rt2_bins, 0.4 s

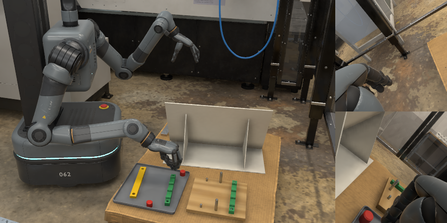R 456 -350 211, 29 -9 -95, 91 -27 31, 0, tips 15 39 123, 24 49 124, 6 50 124, -13 42 59. L 553 222 457, 0 0 -100, -100 0 0, 96, tips 17 13 122, 29 -106 123, 6 -107 125, -18 -107 121. Base. Camera 346 -1506 1000, 6 90 -43, 100 -7 1

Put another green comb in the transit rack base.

0 122 102 141 136 156 135 206 127 115 129 129 141 130 128 138 129 128 127 132 128 128 128 128 128 128 0 128 128 128 128 128 128 128 128 128 128 128 128 128 128 128
